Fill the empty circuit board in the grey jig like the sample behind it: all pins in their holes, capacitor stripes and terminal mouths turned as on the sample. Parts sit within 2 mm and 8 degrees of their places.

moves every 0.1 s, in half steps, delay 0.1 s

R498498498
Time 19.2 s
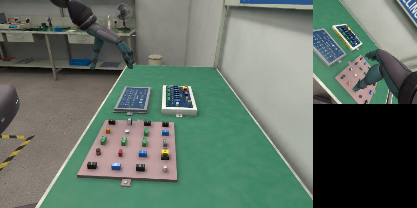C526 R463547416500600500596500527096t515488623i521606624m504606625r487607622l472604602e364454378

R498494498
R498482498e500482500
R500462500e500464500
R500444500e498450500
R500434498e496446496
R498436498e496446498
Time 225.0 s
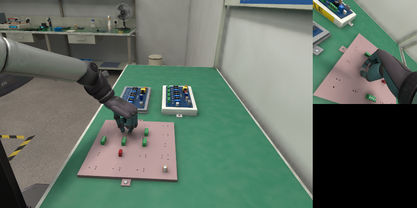C526 R475601402500600500600500494002t515533624i516557625m507544574r490540565l479540559e407513331

Rt501510497m500500497r500500497l501501497
Rm500500497r500500497l501501498
Rm500500497l501501498
R498498500t501510497i501489496m500500497r500500497l500500498
R498488500m500500497l500500498
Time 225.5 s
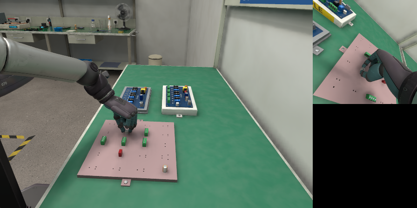C526 R475601402500600500600500494002t515534624i516557626m507544569r490540561l479541555e407513331

R499474502m500500497r500501497l500500498
R497456511m500500497l500501498e499474502
R496444528
R493448557m500501498r500501499l500501499
R492458588e560488543
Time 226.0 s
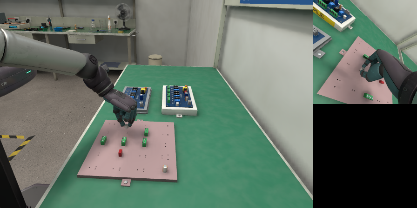C526 R475594405500600500600500494002t515534624i516557625m507544564r490541557l478541552e407510332

R490476613500502500500e585506564
R488488628m500500499r499501499e597520577
R488494637500504498500e605524594
R486498637e601526603
R487498633e592524607
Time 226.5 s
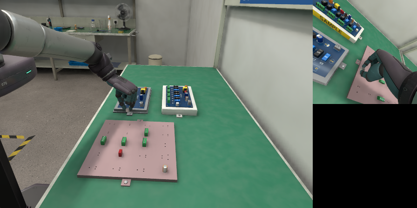C526 R474591427500600500600500493002t515534624i516557625m507545563r490542556l478542551e422510343

R487500625e581522604
R488510606500502500500e566524593
R491520582e550528578
R494532551
R496532526
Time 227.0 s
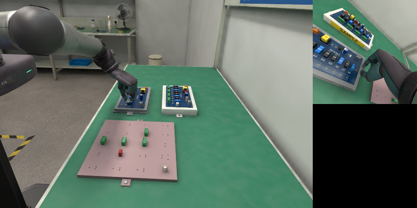C526 R472593449500600499600499491002t515534624i516557625m507545563r489542556l478542551e438515363

R498526509
R499518502
R498512500
R498506499
hold
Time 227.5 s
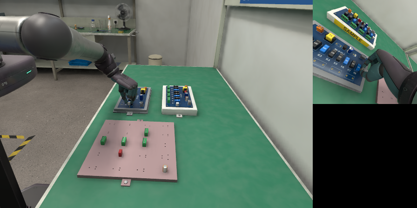C526 R472597451501600499600499491002t515534624i516557625m507545563r489542556l478542551e440518367

hold
hold
hold
hold
R500498498
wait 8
R499500496
R501502496
R501506496
R500506498
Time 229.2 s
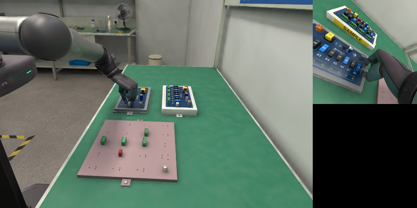C526 R472598451501600499600499491002t515534624i516557625m507545563r489542556l478542551e440518367

R498508499
R498506499
R498506499
hold
hold
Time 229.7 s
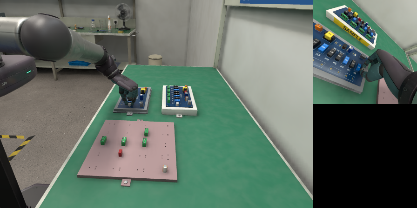C526 R472598451501600499600499491002t515534624i516557625m507545563r489542556l478542551e440519367

R498498499
R498494499
hold
hold
R498498500
R498502500
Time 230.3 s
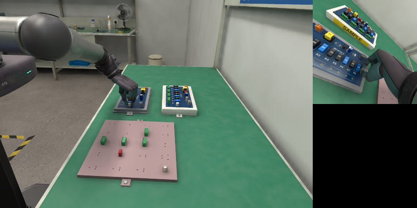C526 R472598451501600499600499491002t515533624i516557625m507545563r489542556l478542551e440518367

R498506500
R498506499
R498506499
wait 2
R498500499
R498494499e499502494
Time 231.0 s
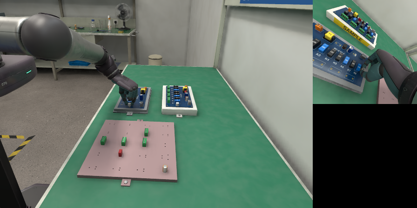C526 R472599451501600499600499491002t515533624i516557625m507545563r489542556l478542551e440519367

R498492499
R498492499
hold
hold
hold
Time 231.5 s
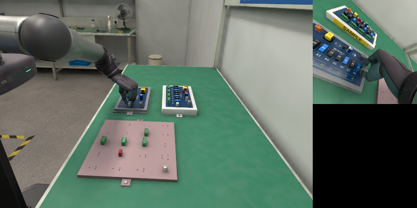C526 R472598451501600499600499491002t515533624i516557625m507545563r489542556l478542551e440519367

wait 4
R498500499
R498502499
R498504499
R500506500
R500506500
R500506500
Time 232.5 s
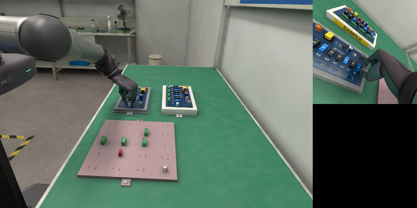C526 R472598451501600499600499491002t515533624i516557625m507545563r489542556l478542551e440519367

R498504499
hold
hold
hold
R500502498t502513496i502488496
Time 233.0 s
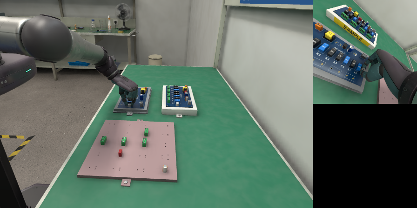C526 R472599451501600499600499491002t515533624i516557625m507545563r489542556l478542551e440519367

R500506498t502515495i502486495
R500508498
R498508499t502515495
hold
hold
hold
